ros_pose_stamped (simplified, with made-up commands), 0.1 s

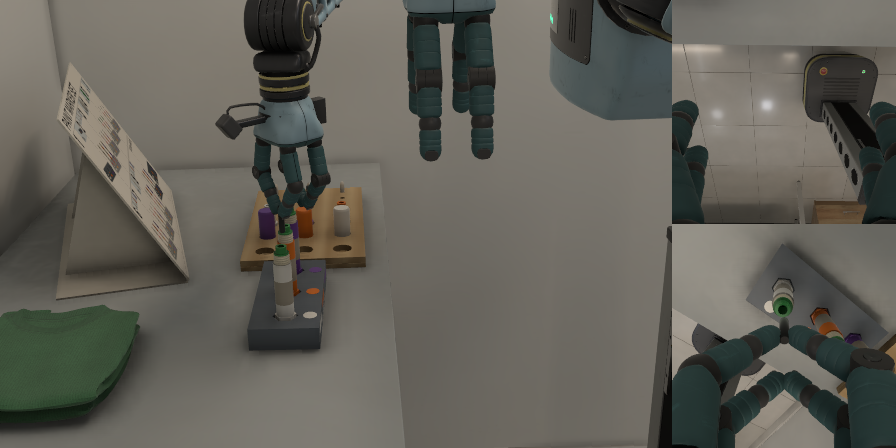R 447 6 182, -1 -1 -100, 59 -80 0, 3, tips 19 -9 131, 19 10 131, -19 6 129, -19 -6 129. L 292 362 377, 0 0 -100, 0 -100 0, 112, tips 19 66 131, 19 -66 131, -19 -66 131, -19 66 131. Base. Camera 362 1048 560, 3 -93 -37, -100 -2 -4
right_pose: {position: {x: 0.4467, y: 0.0060, z: 0.1820}, orientation: {x: 0.950, y: 0.313, z: -0.005, w: 0.002}}
right_gripper: {position: 0.0028}
right_thumb: {thumb_x: 0.0187, thumb_y: -0.0091, thumb_z: 0.1306}
right_index: {index_x: 0.0186, index_y: 0.0100, index_z: 0.1306}
right_middle: {middle_x: -0.0186, middle_y: 0.0061, middle_z: 0.1291}
right_ring: {ring_x: -0.0186, ring_y: -0.0060, ring_z: 0.1291}
left_pose: {position: {x: 0.2925, y: 0.3621, z: 0.3765}, orientation: {x: 1.000, y: 0.000, z: -0.001, w: 0.000}}
left_gripper: {position: 0.1117}
left_thumb: {thumb_x: 0.0186, thumb_y: 0.0661, thumb_z: 0.1310}
left_index: {index_x: 0.0186, index_y: -0.0661, index_z: 0.1310}
left_middle: {middle_x: -0.0186, middle_y: -0.0661, middle_z: 0.1310}
left_ring: {ring_x: -0.0186, ring_y: 0.0661, ring_z: 0.1310}
base: {forward: 0.0000, left: 0.0000, turn_left: 0.000}

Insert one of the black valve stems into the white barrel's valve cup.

right_pose: {position: {x: 0.4478, y: 0.0094, z: 0.1787}, orientation: {x: 0.950, y: 0.313, z: -0.001, w: 0.000}}
right_gripper: {position: 0.0000}
right_thumb: {thumb_x: 0.0187, thumb_y: -0.0041, thumb_z: 0.1286}
right_index: {index_x: 0.0186, index_y: 0.0010, index_z: 0.1266}
right_middle: {middle_x: -0.0186, middle_y: 0.0011, middle_z: 0.1271}
right_ring: {ring_x: -0.0186, ring_y: -0.0010, ring_z: 0.1271}
left_pose: {position: {x: 0.2924, y: 0.3613, z: 0.3768}, orientation: {x: 1.000, y: 0.000, z: -0.001, w: 0.000}}
